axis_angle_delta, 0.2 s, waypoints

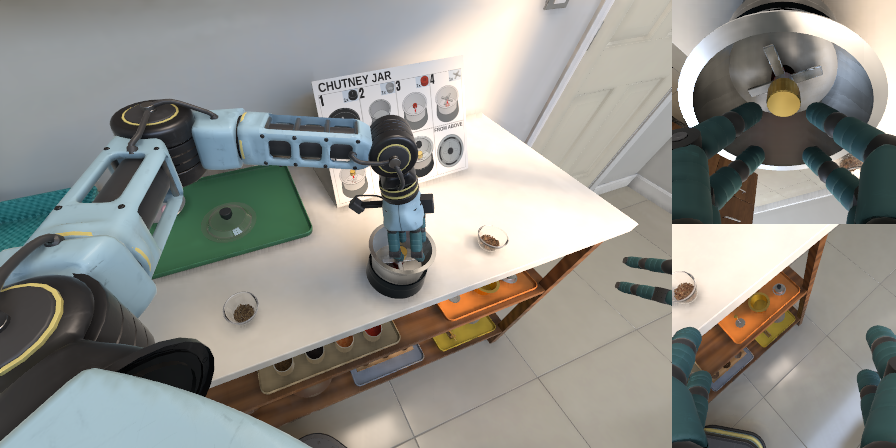R 539 -251 191, 63 11 -77, 17 -99 0, 112, tips 19 -66 131, 19 66 131, -19 66 131, -19 -66 131. L 487 107 98, 10 -28 -95, 95 31 1, 30, tips 19 23 131, 19 -23 131, -19 -23 131, -19 23 131. Base. Head 32 48. Camera 120 42 545, 56 36 -74, 54 -84 0

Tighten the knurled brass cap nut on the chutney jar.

right position: 0.0 0.0 0.0; thumb: 0.0 0.0 0.0; index: 0.0 0.0 0.0; middle: 0.0 0.0 0.0; ring: 0.0 0.0 0.0
left position: 0.8 0.5 0.1; rotation: -0.03 0.00 1.00 38.5; gripper: 3.0; thumb: 0.0 0.0 0.0; index: 0.0 0.0 0.0; middle: 0.0 0.1 0.0; ring: 0.0 -0.1 0.1
base: 0.0 0.0 0.0
head: -0.1 -0.1
